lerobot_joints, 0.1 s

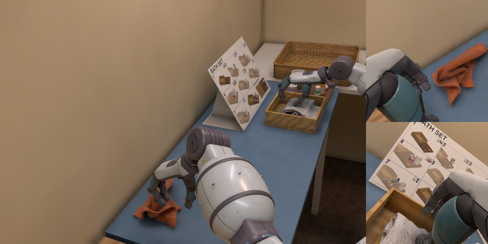R joints 4 36 29 111 47 -49 -6, 588 -592 886, 37 -3 -93, 93 -7 37, 40, tips 21 28 153, 30 88 154, 6 88 154. L joints 71 45 -56 106 37 -77 51, 759 193 940, 0 0 -100, -100 0 0, 52, tips 21 -22 153, 30 -94 155, 6 -94 155. Torso joints 500. Camera 343 943 1693, 38 -77 -50, -91 -40 -8
{"right_j1.pos": 4.1, "right_j2.pos": 36.5, "right_j3.pos": 28.7, "right_j4.pos": 111.2, "right_j5.pos": 46.9, "right_j6.pos": -49.3, "right_j7.pos": -5.7, "right_grip.pos": 33, "right_thumb_x.pos": 21.4, "right_thumb_y.pos": 27.7, "right_thumb_z.pos": 153.4, "right_index_x.pos": 29.6, "right_index_y.pos": 87.9, "right_index_z.pos": 154.4, "right_middle_x.pos": 6.2, "right_middle_y.pos": 88.0, "right_middle_z.pos": 154.3, "left_j1.pos": 71.4, "left_j2.pos": 45.4, "left_j3.pos": -56.5, "left_j4.pos": 106.3, "left_j5.pos": 36.9, "left_j6.pos": -76.9, "left_j7.pos": 51.5, "left_grip.pos": 43, "left_thumb_x.pos": 20.8, "left_thumb_y.pos": -22.1, "left_thumb_z.pos": 153.3, "left_index_x.pos": 29.7, "left_index_y.pos": -94.0, "left_index_z.pos": 155.0, "left_middle_x.pos": 5.8, "left_middle_y.pos": -94.1, "left_middle_z.pos": 154.5, "t1.pos": 499.7}

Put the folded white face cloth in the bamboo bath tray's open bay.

{"right_j1.pos": 4.0, "right_j2.pos": 36.2, "right_j3.pos": 28.4, "right_j4.pos": 110.7, "right_j5.pos": 46.8, "right_j6.pos": -48.7, "right_j7.pos": -6.1, "right_grip.pos": 34, "right_thumb_x.pos": 21.6, "right_thumb_y.pos": 27.6, "right_thumb_z.pos": 153.5, "right_index_x.pos": 29.6, "right_index_y.pos": 88.6, "right_index_z.pos": 155.1, "right_middle_x.pos": 6.1, "right_middle_y.pos": 87.9, "right_middle_z.pos": 154.4, "left_j1.pos": 71.4, "left_j2.pos": 45.4, "left_j3.pos": -56.5, "left_j4.pos": 106.3, "left_j5.pos": 36.9, "left_j6.pos": -76.9, "left_j7.pos": 51.5, "left_grip.pos": 44, "left_thumb_x.pos": 21.0, "left_thumb_y.pos": -21.8, "left_thumb_z.pos": 153.3, "left_index_x.pos": 29.7, "left_index_y.pos": -94.1, "left_index_z.pos": 154.9, "left_middle_x.pos": 5.9, "left_middle_y.pos": -94.0, "left_middle_z.pos": 154.5, "t1.pos": 499.7}
